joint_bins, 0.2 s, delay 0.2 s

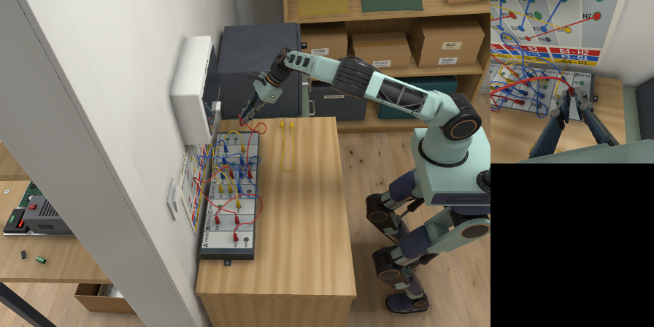R joints -9 58 -59 89 -83 -64 75, 689 -207 928, 60 17 -78, 37 -93 8, 12. Torso joints 329. Base. Camera 506 942 2005, 12 -65 -75, -99 -7 -10

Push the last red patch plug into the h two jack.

135 138 135 118 133 130 128 0 128 128 128 128
